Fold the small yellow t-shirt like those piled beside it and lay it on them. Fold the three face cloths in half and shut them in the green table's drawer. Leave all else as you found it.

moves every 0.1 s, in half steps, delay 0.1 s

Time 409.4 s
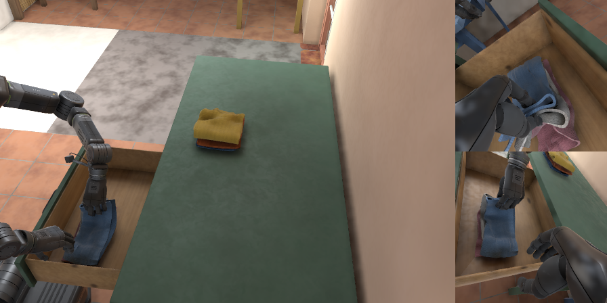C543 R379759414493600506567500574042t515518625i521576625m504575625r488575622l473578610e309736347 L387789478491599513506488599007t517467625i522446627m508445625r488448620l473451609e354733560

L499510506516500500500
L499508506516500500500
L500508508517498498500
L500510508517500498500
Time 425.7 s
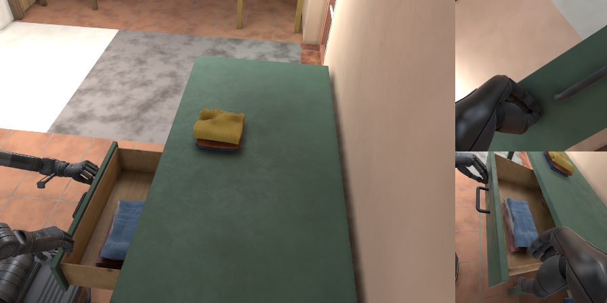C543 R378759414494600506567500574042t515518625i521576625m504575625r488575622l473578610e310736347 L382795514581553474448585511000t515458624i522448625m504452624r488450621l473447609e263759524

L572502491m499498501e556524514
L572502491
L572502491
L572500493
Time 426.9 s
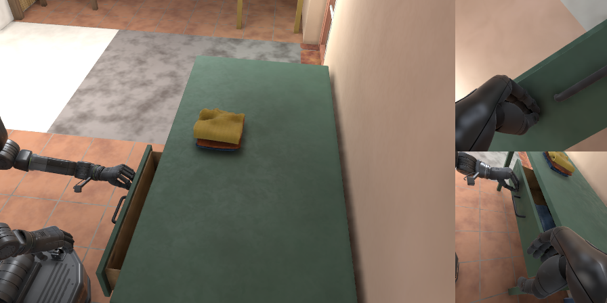C543 R378759414494600506567500574042t515518625i521576625m504575625r488575622l473578610e309736347 L417795509581553474448585512000t515458624i521449625m504453624r488451621l473447609e293767527

L553502494
L548502495
L544500496
L540500497
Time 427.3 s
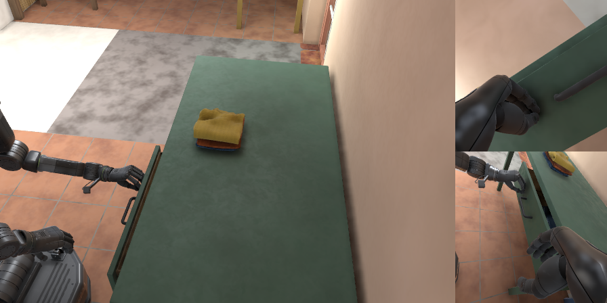C543 R378759414494600506567500574042t515518625i521576625m504575625r488575622l473578610e309736347 L426795508581553474448585512000t515458624i521449625m504453624r488450621l473447609e301768526

L533502498
L529502499
L521502499
hold
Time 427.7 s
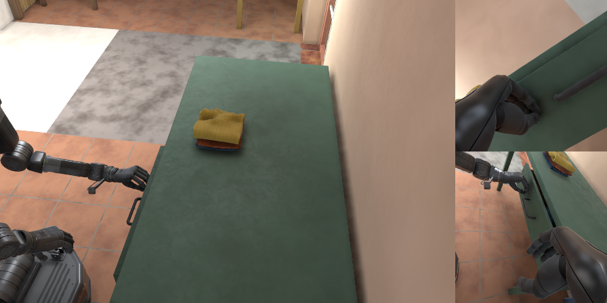C543 R378759414494600506567500574042t515518625i521576625m504575625r488575622l473578610e309736347 L430795508581553474448585512000t515458624i521449625m504453624r488450621l473447609e307768525

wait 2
L515502499
L521502499
L523502499
L523502499i501497501
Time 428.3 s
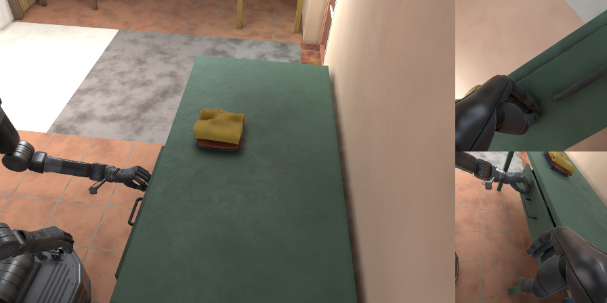C543 R378759414494600506567500574042t515518625i521576625m504575625r488575622l473578610e309736347 L432795508581553474448585512000t515458624i521449625m504453624r488450621l473447609e308768525

L523502499
L523502499
L523502497
L523502497
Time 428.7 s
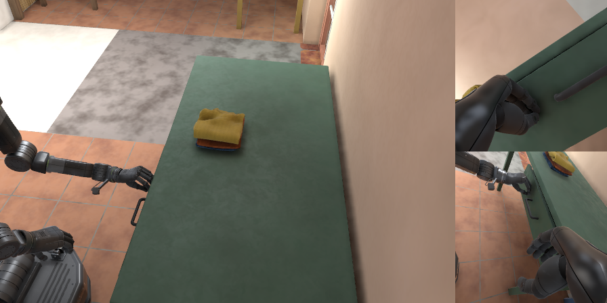C543 R378759414494600506567500574042t515518625i521576625m504575625r488575622l473578610e309736347 L434795507581553474448585512000t515458624i522449625m504453624r488451621l473447609e311767524

L523502497
L523502499
L523502499
L523502499
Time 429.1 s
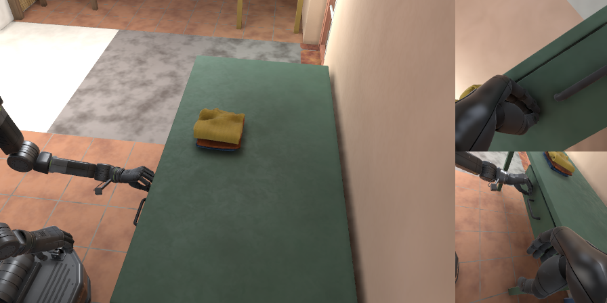C543 R378759414494600506567500574042t515518625i521576625m504575625r488575622l473578610e309736347 L437795507581553474448585512000t515458624i522449625m504453624r488451621l473447609e314767524

L523502499
L521502499
L521502499
L519502498e517496504
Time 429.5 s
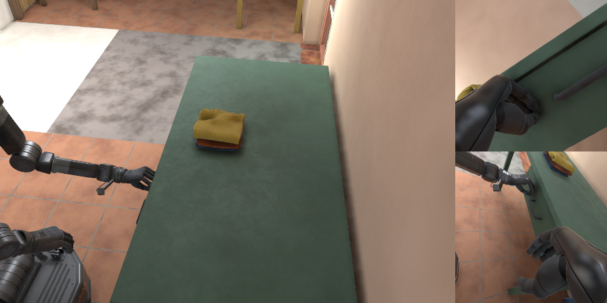C543 R378759414494600506567500574042t515518625i521576625m504575625r488575622l473578610e309736347 L439795507581553474448585512000t515458624i522449625m504453624r488451621l473447609e316766523

L519502498
L517502498
L517502498
L521502499i500497501m500497501
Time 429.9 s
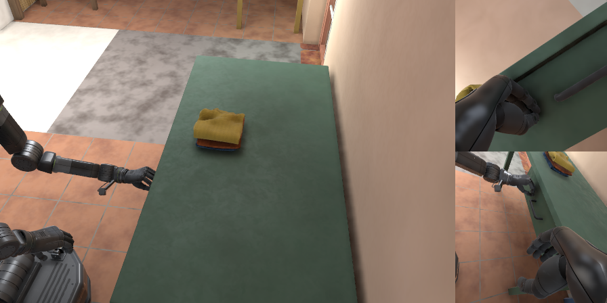C543 R378759414494600506567500574042t515518625i521576625m504575625r488575622l473578610e309736347 L440795507581553474449585512000t515458624i522449625m504453624r488451621l473447609e317766524

L523502499
L504502501
hold
hold
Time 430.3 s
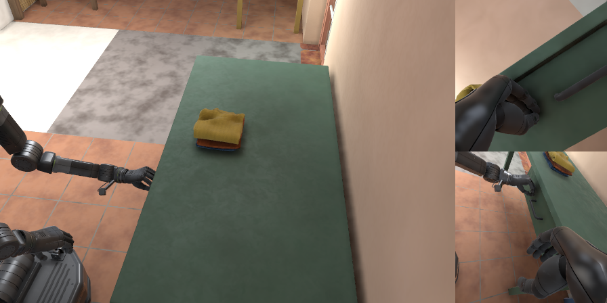C543 R379759414493600506567500574042t515518625i521576625m504575625r488575622l473578610e309736347 L440795507581553474448585511000t515458623i522448625m504452624r488450621l473447609e317766523

Lt500498499
hold
hold
R498498500t500497500i500503500m500503500r500503500l500503500 L498500500t499499499m500497501r500498501l499500500
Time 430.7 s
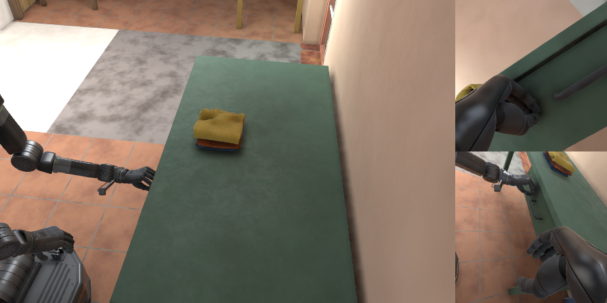C543 R379759414494600506567500574042t515518625i521576625m504575625r488575622l473578610e309736347 L440795507581553474448585511000t515458623i522448625m504452624r488450621l473447609e317766524

R496498501500502500500t500492500i500508500m500509500r500509500l500507500 L487498501t499510502i501487503m499487504r500493502l497491502
R496498501t500487500i500513500m500514500r500514500l500510500 L481498502498502500500t499530503i501471504m498474504r499474503l497473502
R494496501500502498500t500484500i500516500m500516500r500516500l500515497 L475496502t499542501i502464501m500459501r500463501l500462498
R492496500i500511500 L472492504500502502500t500534499i500470499m499464498l502470496
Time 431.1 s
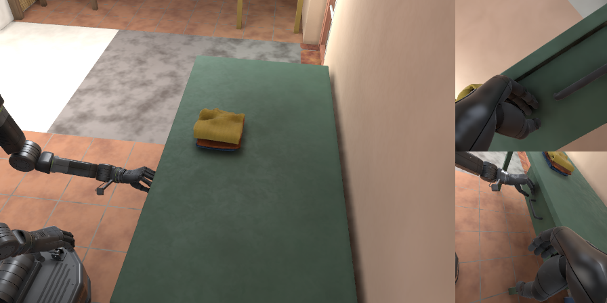C543 R378759414494600506568500573062t515508625i521586625m504586625r488586622l472587610e309736347 L437795507581553473448585511026t514476626i522433628m503435628r487434624l469429612e314767524

R492496500502502499500 L472488505501504504500i499474496m501473496r500481498
R496496501 L472488505t501507499i498485496m502482496r500484497l501494497
R495496503500502500500 L470490505499504504500i499495499m502494499r500492498
R493498502500502500500 L468490504499504506500t501500500i499502500m500502501r500496499
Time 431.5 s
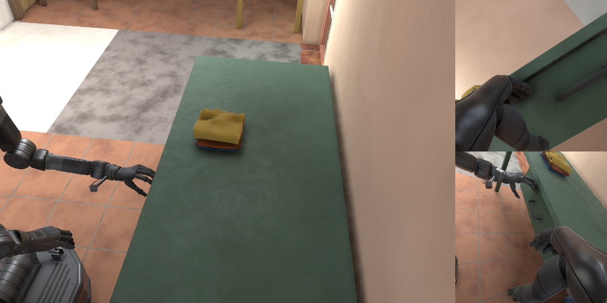C543 R376758414495600507569499572080t515499625i521594625m504594625r488595622l473595607e307735346 L430793508579555472446583513087t514502624i521401625m504400624r487404621l473407608e306767529

R494498501 L468488506501504506500i500504501m499505502r500501500
R494496501500502498500 L466488506501504504500t500499500i500503500m500504501e468494539
R494496501500502498500 L468490504501504504500t500499500m500502500
R494496501 L468490504501504506500
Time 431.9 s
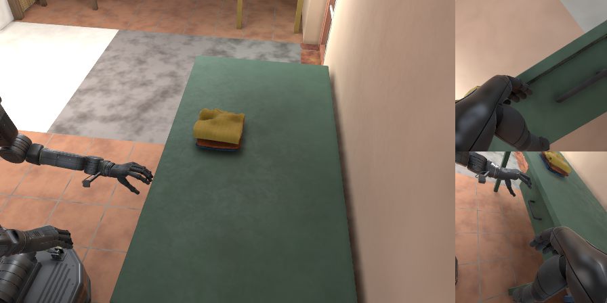C543 R375758414496600508570498571080t515499625i521594625m504594625r488595622l473595607e305735345 L423791509576558470443581515081t515501624i521405625m504405625r487405621l473408608e300766537

R494496501502502500500 L468490504e470494523
R494496501 L468490504499504504500e470492521
R494498501500502498500 L468490504499504504500
R496498501500502498500 L468488504501504506500
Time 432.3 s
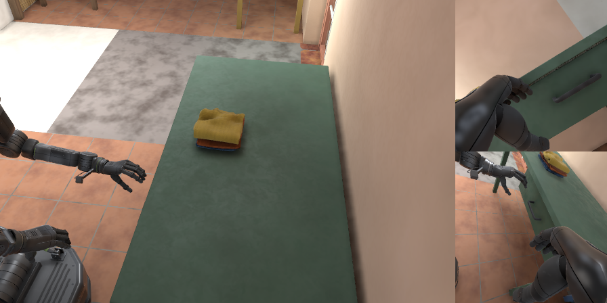C543 R374757414496600508571497570080t515499625i521594625m504594625r488595622l473595607e304735345 L417789509573561468441579516080t515501624i521405625m504406625r487405621l473408608e294764542

R496498501 L468490504501504506500
R496496501500502500500 L469490507501504504500
R494496501500504500500 L470490505501504504500
R494496501 L470490505501504504500
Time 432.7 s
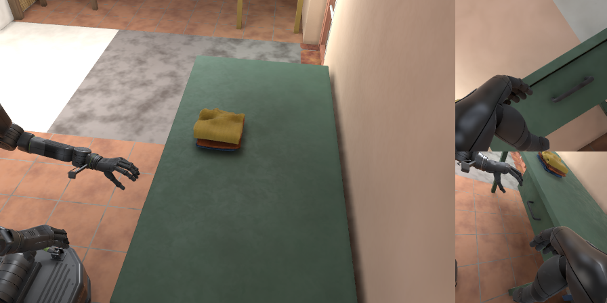C543 R373757414497600509572496569080t515499625i521594625m504594625r488595622l473595607e303735344 L410787510570564467439577518080t515501624i521405625m504406625r487405621l473408608e289761549

R494496501502502499500 L468490504499504506500
R494498501 L468490504499504506500
R494498501 L470490503501504504500
R498498501500502500500 L481494503
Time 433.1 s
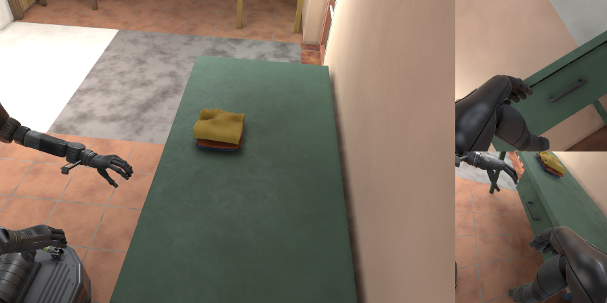C543 R371756414498599510573495568080t515499625i521594625m504595625r488595622l473595607e301734343 L403786511566566465436574520080t515501624i521405625m504406625r487405621l473408608e284758556

hold
hold
hold
hold
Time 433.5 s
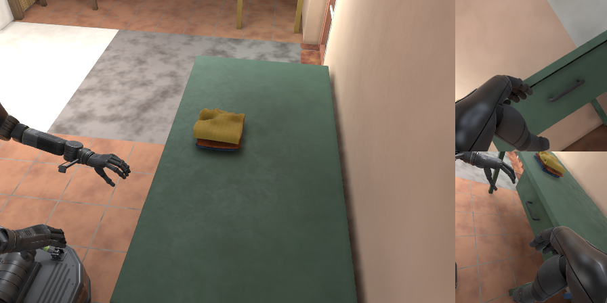C543 R371756414498599510573495568080t515499625i521594625m504595625r488595622l473595607e301734343 L402785511566566465436574520080t515501624i521405625m504406625r487405621l473408608e284757556

hold
R502500500
hold
hold
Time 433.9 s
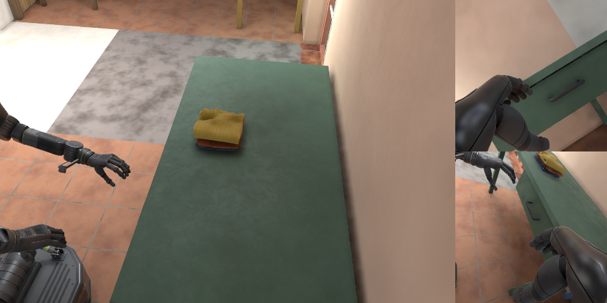C543 R371756414498599510573495568080t515499625i521594625m504595625r488595622l473595607e301734343 L402785511566566465436574520080t515501624i521405625m504406625r487405621l473408608e284757556

R502498500
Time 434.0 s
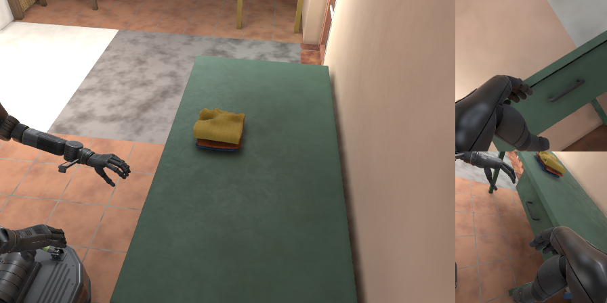C543 R371756414498599510573495568080t515499625i521594625m504595625r488595622l473595607e301734343 L402785511566566465436574520080t515501624i521405625m504406625r487405621l473408608e284757556

hold
hold
hold
hold
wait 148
done
